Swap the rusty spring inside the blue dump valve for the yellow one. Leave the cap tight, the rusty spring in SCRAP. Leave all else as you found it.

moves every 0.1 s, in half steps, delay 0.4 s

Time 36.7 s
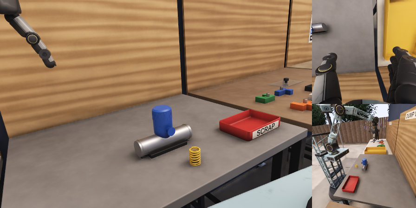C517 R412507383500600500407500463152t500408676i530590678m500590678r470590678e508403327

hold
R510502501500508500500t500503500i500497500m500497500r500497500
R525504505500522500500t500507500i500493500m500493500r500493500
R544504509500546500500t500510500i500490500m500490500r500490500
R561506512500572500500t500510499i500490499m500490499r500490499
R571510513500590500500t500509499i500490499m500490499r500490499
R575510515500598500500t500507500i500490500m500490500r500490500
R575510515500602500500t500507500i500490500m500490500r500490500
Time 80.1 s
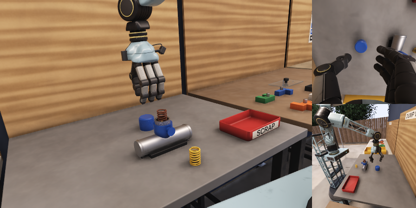C517 R488543436500600501551501414071t500451676i530544678m500546678r470544678e570429370

R537502404e529458435
R535504412500498500500e524462438
R528506434e515472454
R517508457497498499500e510486475
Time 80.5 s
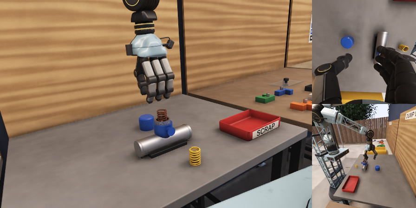C517 R495540418500600501552501415068t500453676i530544678m500544678r470544678e576418358

R507506481
hold
hold
hold
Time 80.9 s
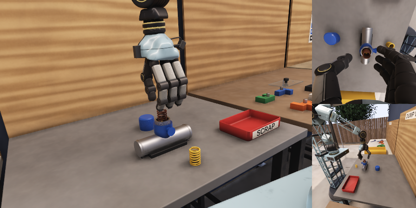C517 R502541402500600501553501415067t500453676i530544678m500544678r470544678e581410345

hold
R498512501t500504500i500496500m500497500r500496500
R497524502t500507500i500493500m500493500r500493500
R498530504t500510500i500490500m500490500r500490500
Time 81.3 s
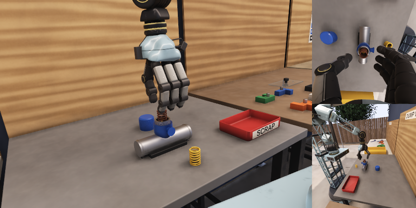C517 R502541400500600500553500415067t500453676i530544678m500544678r470544678e581409344

R497530502t500512500i500489500m500489500r500489500
R497526502t500512500i500488500m500488500r500488500
R497522502t500513500i500488500m500488500r500488500
Rt500512500i500488500m500488500r500488500
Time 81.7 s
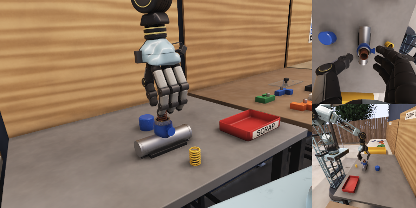C517 R502545401500600500553500415059t500457676i530540678m500540678r470539678e581410345

Rt500505498i500498499m500498499r500497499
Rt500511496i500496498m500495498r500495498
R498500501t500519491i500492496m500490496r500492496
Rt500524489i500488496m500486495r500488495
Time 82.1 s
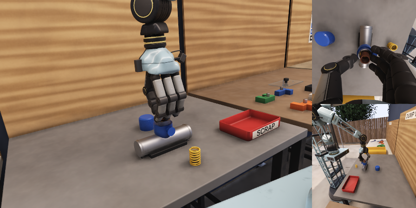C517 R501550401500600500553500415032t500471676i530526678m500526678r470525679e580413349

Rm500483494
Rt500519492i500492498m500475492r500492498
Rt500516494m500472492
Ri500496499m500471491
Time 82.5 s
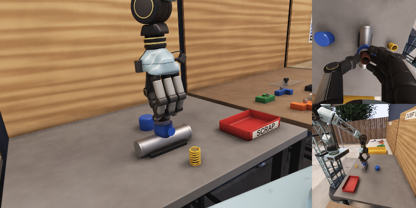C517 R501550401500600500553500415024t500479674i530520676m500526678r470519677e580413350

Ri500498500r500498500
Rt500513496i500500501m500474493r500500501
Rt500510497i500502502m500477494
Rt500508498i500503502m500479495r500503502
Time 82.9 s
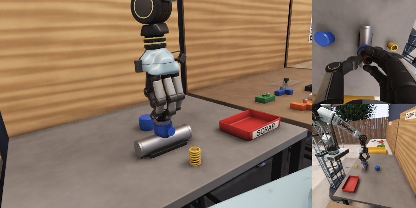C517 R501550401500600500553500415022t500485672i530509673m500531679r470508673e580413350

Rt500505499i500504502m500481495r500504502
Rt500502500i500505502m500484496r500506503
R500494500t500499500i500506502m500486496r500506502
R500484500t500499500i500506502m500488497r500506502
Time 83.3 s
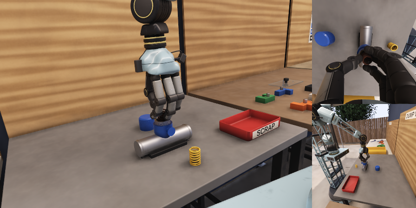C517 R501550401500600500553500415023t500484673i530508674m500531680r470507674e580413350

R500476500m500490497
R500472500m500489497
R500472500t500506498i500500499m500489497r500500499
R499474498t500508497i500499499r500499499
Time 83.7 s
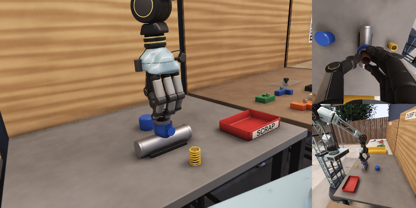C517 R501549401500600500553500415024t500480675i530513676m500528679r470513676e580413349

R502484499t500509497i500498499m500489496r500498499
Rt500510496m500488496
Rt500511496i500497499m500487495r500497499
hold
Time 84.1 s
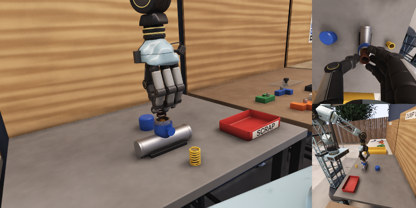C517 R501543401500600500553500415025t500477676i530517677m500525679r470516677e580411346

R503500501m500485496
R521500506
R545498513
R574498521t500510497m500485495
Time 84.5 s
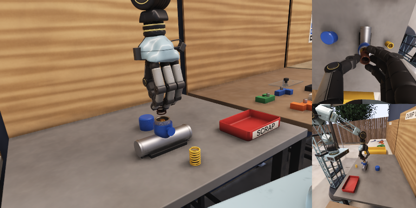C517 R501542401500600500553500415024t500478675i530515676m500526679r470514676e580410345

R593500527t500509497
R604500530
R604500530t500508497e561512476
R605500529t500508498i500501501r500501501e587534486
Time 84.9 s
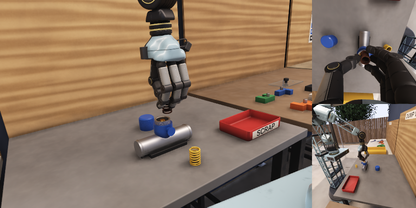C517 R507542403500600500553500415024t500479675i530514676m500526679r470513676e583410344

R605502531499504498500t500507498e607556494
R608502532500512500500e588546487
R605504531502520499500m500488496e555524478
R601506529501524497500t500507498
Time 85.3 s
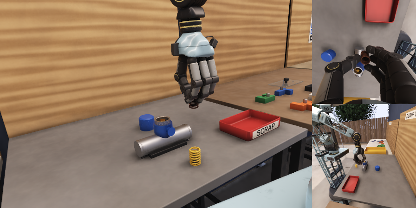C517 R528542409500600500553500415024t500479675i530514676m500526679r470513676e595411338

R601514529499524498500t500506498i500501500m500489497r500501500
R598526529500520500500
R590536527502516499500t500505498
R572550522502510499500m500488496
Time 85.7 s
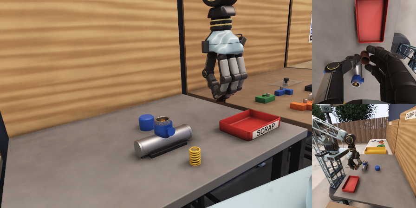C517 R550542416499600500545500411024t500478676i530515677m500526679r470514677e613420335

R553560515501506497500t500506498m500487496
R530554509t500507498
R511536505502498499500t500508498i500499500m500487496r500499500
R501518502
